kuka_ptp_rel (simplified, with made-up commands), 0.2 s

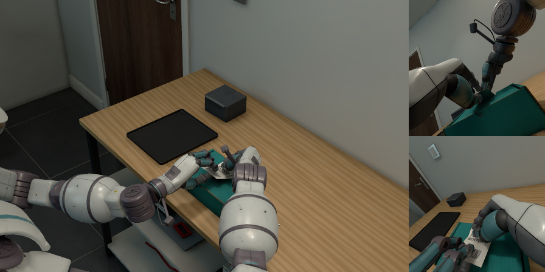R joints 91 39 -66 91 73 -34 57, 858 -4 101, -5 77 -64, 100 8 1, 0, tips 21 49 152, 30 64 155, 6 60 151. L joints 63 26 -58 114 -48 -66 75, 783 -6 113, 86 2 -50, -50 -1 -87, 8, tips 21 -44 153, 29 -72 154, 5 -73 154. Torso joints 372. Base. Camera -7 -922 1153, 51 61 -60, 77 -64 0

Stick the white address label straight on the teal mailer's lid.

L: GRIP(16.7)
L: SET_thumb({thumb_x 0.0, thumb_y 3.2, thumb_z 0.1})
